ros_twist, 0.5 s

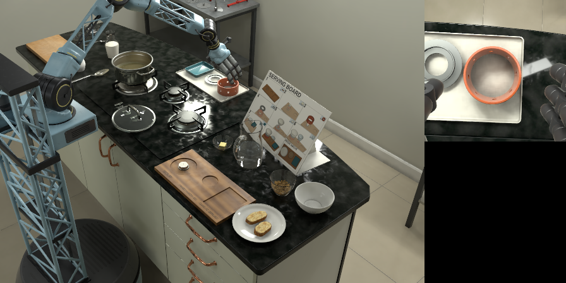R 957 -90 127, 41 -4 -91, -10 -100 0, 134, tips 0 -80 176, 30 77 178, 0 77 178, -30 77 178. Base. Camera -680 -1660 1367, 56 57 -60, 71 -70 0

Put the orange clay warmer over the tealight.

twist: {linear: {x: 0.023, y: 0.001, z: -0.048}, angular: {x: 0.03, y: 0.23, z: 0.02}}
gripper: {position: 0.133}
thumb: {thumb_x: 0.000, thumb_y: 0.000, thumb_z: 0.000}
index: {index_x: 0.000, index_y: 0.000, index_z: 0.000}
middle: {middle_x: 0.000, middle_y: 0.000, middle_z: 0.000}
ring: {ring_x: 0.000, ring_y: 0.000, ring_z: 0.000}
cmd_vel: {linear: {x: 0.000, y: 0.000}, angular: {z: 0.000}}
